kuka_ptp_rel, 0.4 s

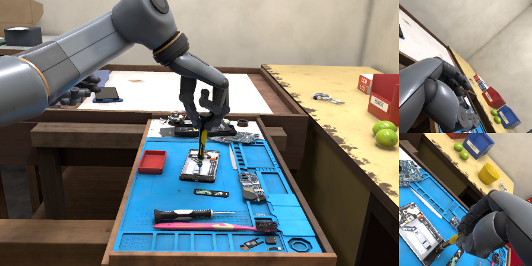R joints 60 36 -46 81 33 -83 59, 730 -150 125, 1 -2 -100, 97 -23 1, 3, tips 16 36 123, 24 57 124, 6 54 124, -14 43 56. L joints 121 14 -127 114 -145 100 60, 548 22 160, 89 -45 -2, -45 -89 -5, 43, tips 17 -17 124, 26 -76 125, 6 -76 125, -13 -40 67. Torso joints 497. Camera 451 -746 353, 39 85 -36, 91 -40 3

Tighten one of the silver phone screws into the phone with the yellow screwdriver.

R: PTP_REL {A1 9.92, A2 -14.58, A3 -2.22, A4 -23.25, A5 -5.62, A6 -20.42, A7 34.23}
R: GRIP(0.0)
L: PTP_REL {A1 0.10, A2 0.03, A3 0.06, A4 0.10, A5 0.06, A6 0.06, A7 -0.02}
